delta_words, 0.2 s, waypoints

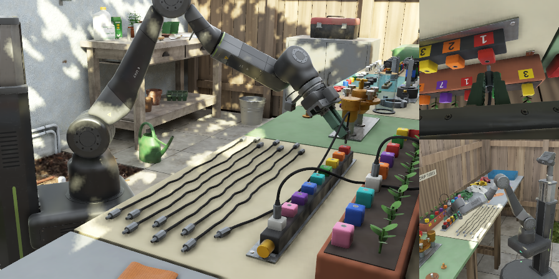R 345 314 1157, 55 71 -44, 63 0 78, 12. Base. Camera 405, 0 28 96, 100 -1 0

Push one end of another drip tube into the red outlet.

R left 2 down 5 near 1 close 12 B500500500
